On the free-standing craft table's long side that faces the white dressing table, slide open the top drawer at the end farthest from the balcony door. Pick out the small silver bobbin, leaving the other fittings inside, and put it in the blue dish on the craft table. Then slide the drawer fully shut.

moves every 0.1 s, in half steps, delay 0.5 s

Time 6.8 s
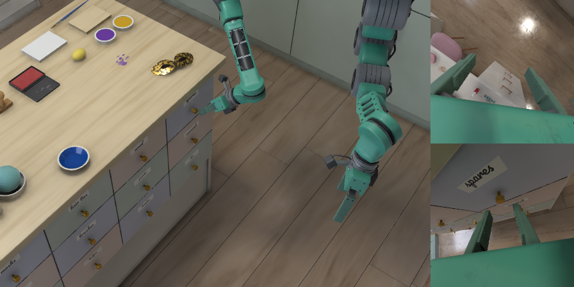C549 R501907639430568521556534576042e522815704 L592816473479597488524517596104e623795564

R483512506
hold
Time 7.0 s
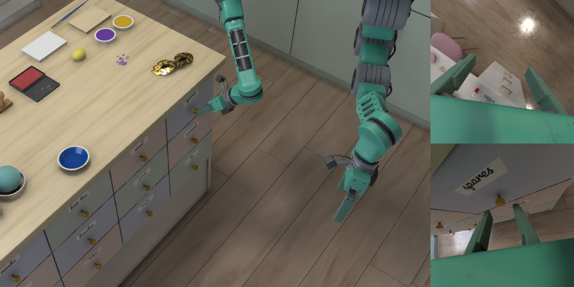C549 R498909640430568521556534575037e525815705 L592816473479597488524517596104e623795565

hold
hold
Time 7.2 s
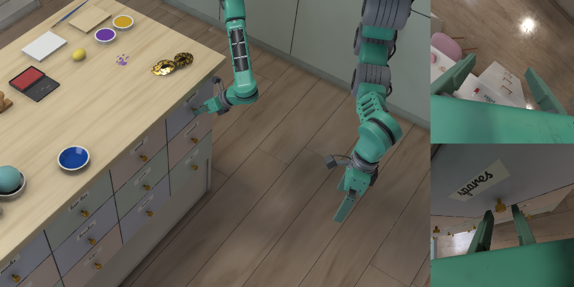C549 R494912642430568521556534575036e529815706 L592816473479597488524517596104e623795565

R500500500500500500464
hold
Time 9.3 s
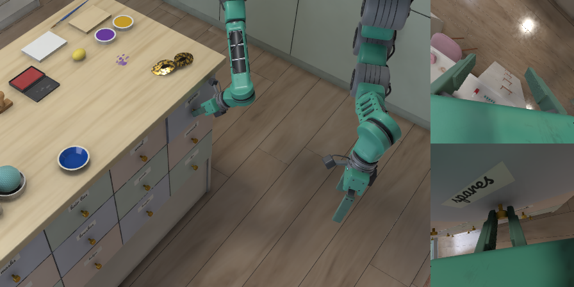C549 R496913639430568521556534576021e526818702 L592817473479597488524517596104e623795565

R587500438
R586500439
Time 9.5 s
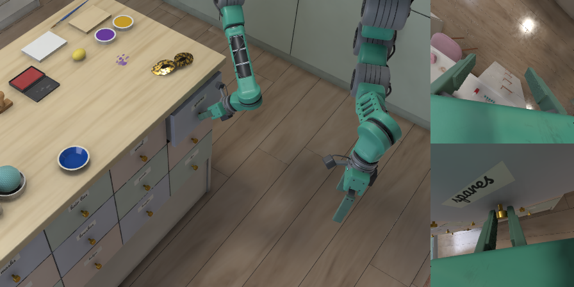C549 R503913634429567522556534576021e523820695 L592816473479597488524517596104e623795565

R583500442
R573500450
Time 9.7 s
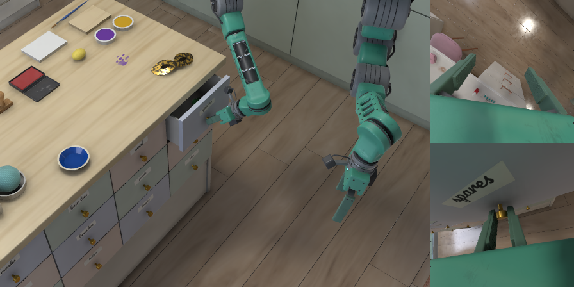C549 R511913628429567522556534576021e523823687 L592816473479597488524517596104e623795565

R559500458
R545500471
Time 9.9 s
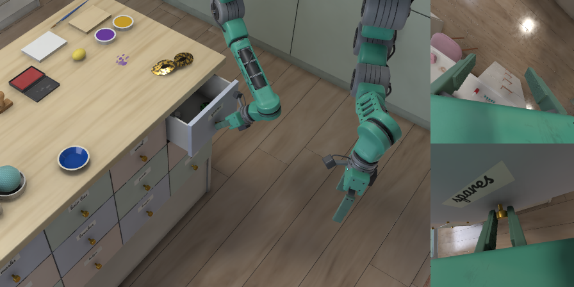C549 R519913623429567522556534576021e525825680 L592817473479597488524517596104e623795565

R533500480
R524500486
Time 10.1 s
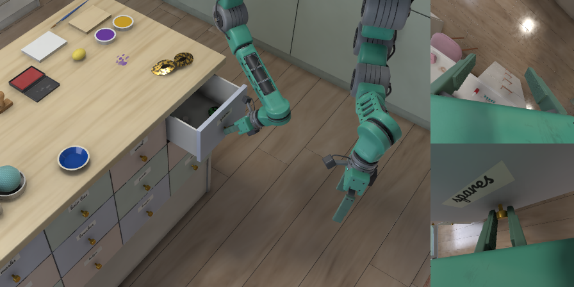C549 R526913617429567522556534576021e529827672 L592817473479597488524517596104e623795565

R519500488499500497513
R515502490
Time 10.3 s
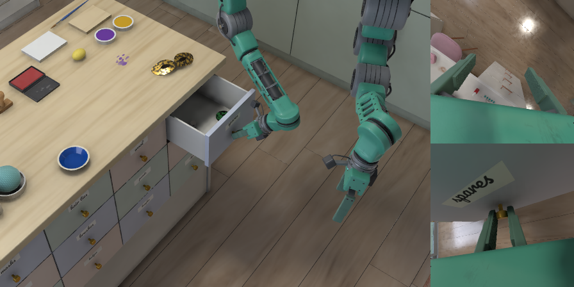C549 R533913612429567522556534576021e532827667 L592817473479597488524517596104e623795565

R513502494
hold
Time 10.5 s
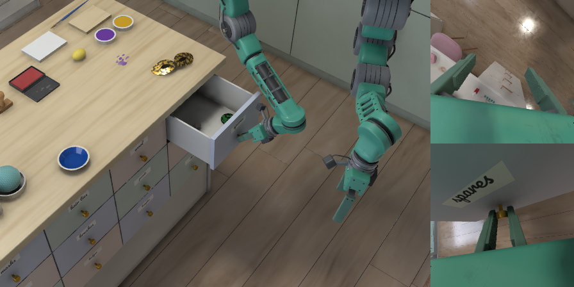C549 R536913610429567522556534576021e533827665 L592817473479597488524517596104e623795565

hold
hold
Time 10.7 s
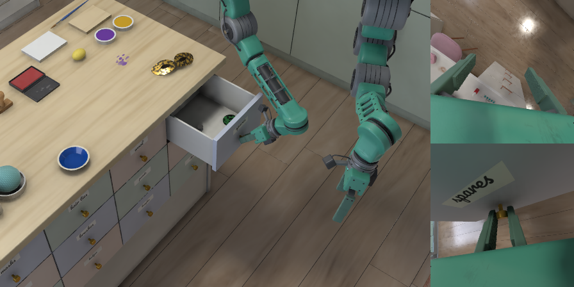C549 R537913609429567521556534576021e534827664 L592817473479597488524517596104e623795565

hold
hold
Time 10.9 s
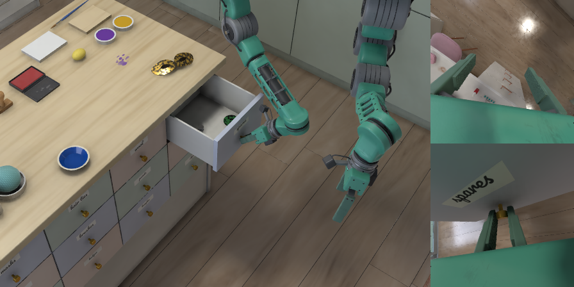C549 R538913608430568522556534576024e535827664 L592817473479597488524517596104e623795565

R502484497502494497500
R507464492506488494500
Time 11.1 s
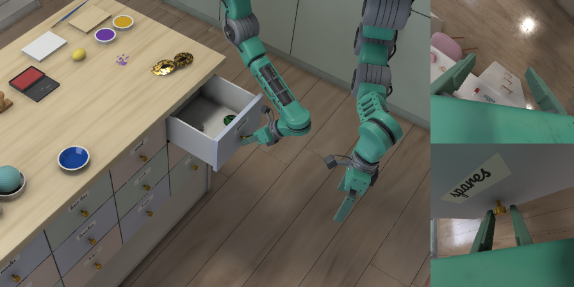C549 R539913608430568521556534575034e535827663 L593816473479597488524517596104e623795564

R512434488510482492500
R515414486513476486500
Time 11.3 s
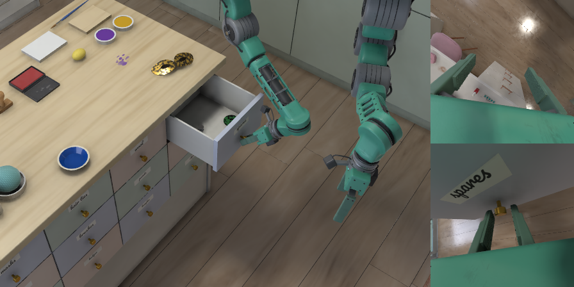C549 R539913608430568521556534576034e535827664 L592816473479597488524517596104e623795564

R512406488515470486500
R504410493517468487500
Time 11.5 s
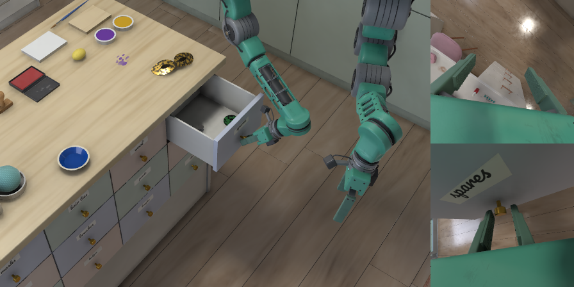C549 R539913608430568521556534576034e534827664 L592816473479597488524517596104e623795564

R494422499516468488500
R484430504514468487500
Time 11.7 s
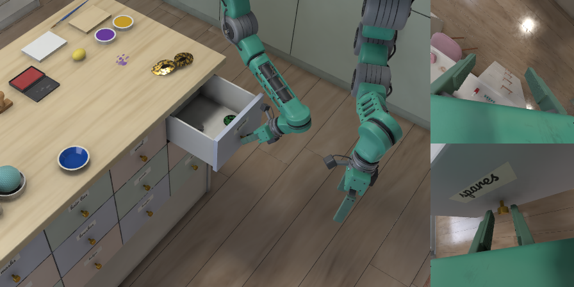C549 R540908607431570519553530580034e533826666 L592817473479597488524517596104e623795564

R470444515514468487500
R461460523513466489500
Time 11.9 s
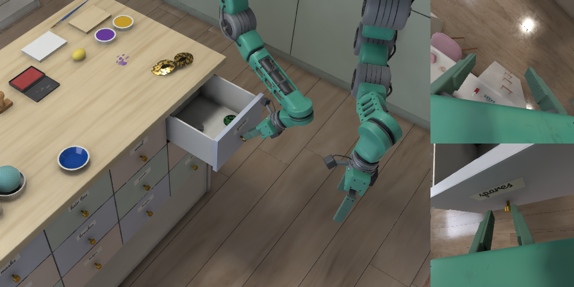C549 R542898605433573516546523586034e530823669 L592816473479597488524517596104e623795564

R455476529512466491500e461484570 Le500498500
R450488534512466491500
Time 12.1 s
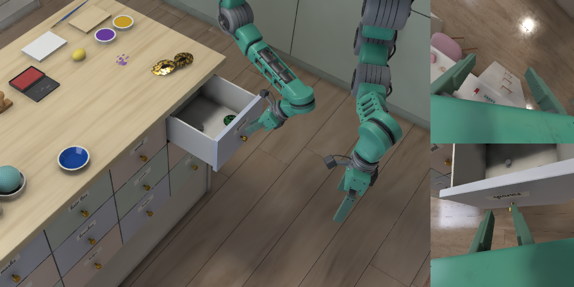C549 R542889605435575512536516592034e528819673 L592817473479597488524517596104e623795564

R446500533511466490500
R445508535511466490500
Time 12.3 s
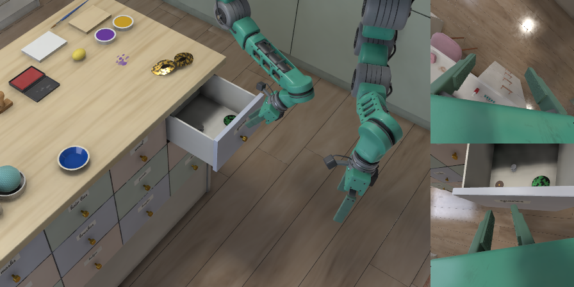C549 R540882605438578508525510596034e524816678 L592816473479597488524517596104e623795564

R448520534511466490500
R450528534511464490500
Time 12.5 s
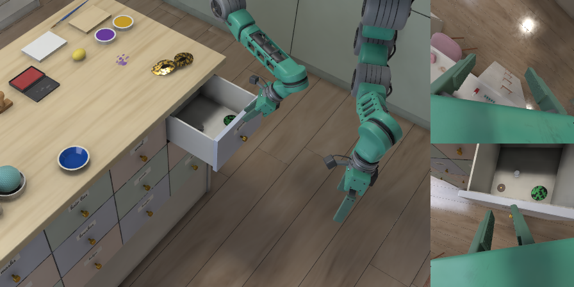C549 R535878608441581504513505599034e520814686 L592816473479597488524517596104e623795565

R452540530509464489500
R455548529509466489500
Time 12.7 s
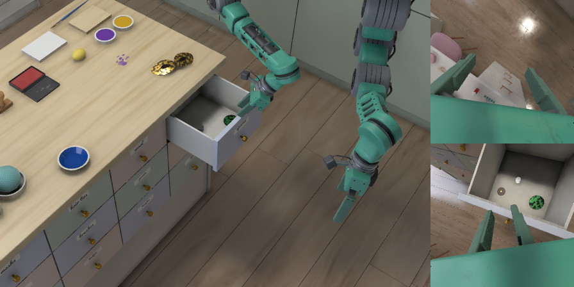C549 R530877612444583500500500600034e517812694 L592817473479597488524517596104e623795565

R459560527510468492500
R461568523508468493500
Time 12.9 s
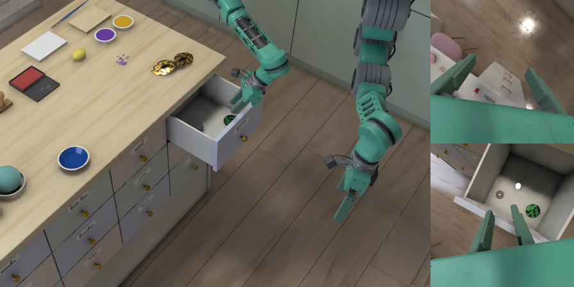C549 R524878616447585497487496599034e516809703 L592816473479597488524517596104e623795565

R464574518506474497500
R468572516503482499500
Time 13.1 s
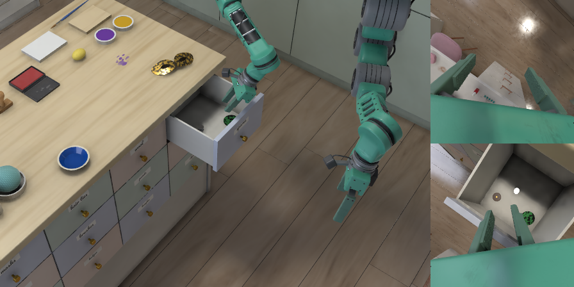C549 R519882619452587493474493596034e518807712 L592816473479597488524517596104e623795565

R472572512498490503500
R475568511495496504500
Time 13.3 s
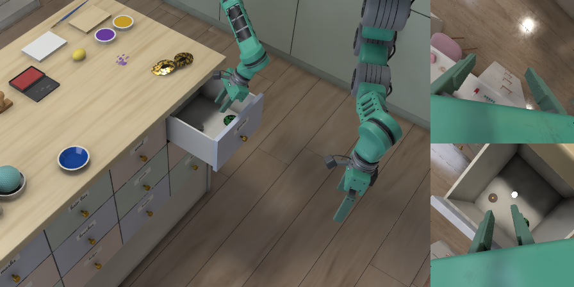C549 R514887622456589491462491592034e525805718 L592817473479597488524517596104e623795565

R481556510493502505500
R485542505493504505500
